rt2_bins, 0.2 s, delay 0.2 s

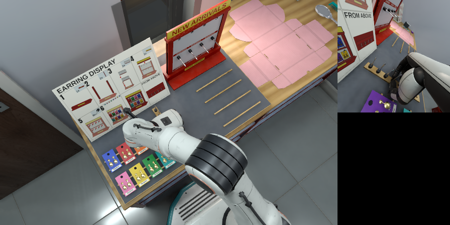R 546 5 15, 0 -6 -100, 0 -100 6, 0, tips 24 49 154, 26 78 156, 9 61 97, -14 57 87, -30 56 78. Base. Camera 259 200 1096, 30 -20 -93, -56 -83 0

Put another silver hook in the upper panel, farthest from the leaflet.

0 128 127 134 130 128 126 255 128 128 128 128 128 128 128 128 126 128 128 127 128 128 127 128 128 128
